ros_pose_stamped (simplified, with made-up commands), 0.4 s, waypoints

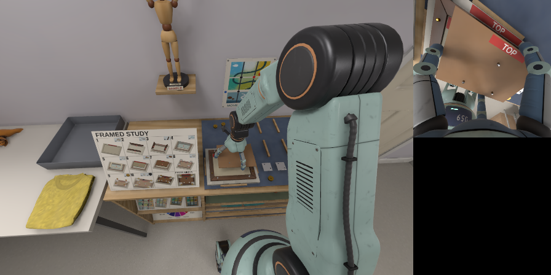R 421 50 83, 0 0 -100, -2 -100 0, 142, tips 0 -80 147, 70 37 147, -70 38 147. Base. Camera 43 205 737, 61 -4 -79, -7 -100 0
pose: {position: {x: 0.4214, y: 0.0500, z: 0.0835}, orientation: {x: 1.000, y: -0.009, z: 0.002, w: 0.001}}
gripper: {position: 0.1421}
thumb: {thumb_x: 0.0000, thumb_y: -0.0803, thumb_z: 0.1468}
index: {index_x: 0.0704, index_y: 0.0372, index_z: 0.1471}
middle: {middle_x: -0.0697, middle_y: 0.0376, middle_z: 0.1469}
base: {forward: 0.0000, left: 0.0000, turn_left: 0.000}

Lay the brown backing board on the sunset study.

pose: {position: {x: 0.4003, y: 0.0734, z: 0.0611}, orientation: {x: 1.000, y: -0.009, z: -0.002, w: -0.002}}
gripper: {position: 0.1288}
thumb: {thumb_x: 0.0000, thumb_y: -0.0786, thumb_z: 0.1474}
index: {index_x: 0.0595, index_y: 0.0352, index_z: 0.1501}
middle: {middle_x: -0.0597, middle_y: 0.0351, middle_z: 0.1498}
base: {forward: 0.0000, left: -0.0003, turn_left: 0.000}
